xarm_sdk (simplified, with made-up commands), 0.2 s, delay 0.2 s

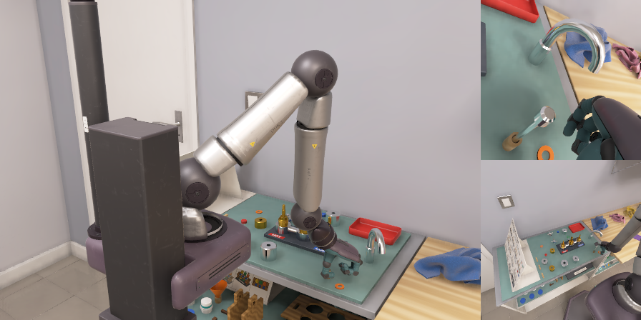R 387 -218 43, 0 0 -100, 77 -64 0, 21, tips 16 22 107, 17 72 107, 6 44 74, -10 40 66, -21 39 60. Base. Camera -608 -609 724, 77 56 -32, 58 -81 -1
arm.set_servo_cartesian([387.4, -218.2, 43.4, -180.0, 0.1, 50.1])
arm.set_gripper_position(190)
arm.move_thumb(16.2, 21.6, 106.7)
arm.move_index(16.7, 72.5, 107.5)
arm.move_middle(6.0, 43.6, 74.3)
arm.move_ring(-9.5, 40.4, 65.7)
arm.move_little(-21.3, 39.0, 59.6)
base.move(0.0, 0.0, 0.0)

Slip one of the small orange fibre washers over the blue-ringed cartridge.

arm.set_servo_cartesian([387.3, -217.6, 37.5, -180.2, 0.2, 50.0])
arm.set_gripper_position(192)
arm.move_thumb(16.2, 21.4, 106.8)
arm.move_index(16.1, 72.5, 107.5)
arm.move_middle(6.1, 43.7, 74.4)
arm.move_little(-21.1, 39.0, 59.7)
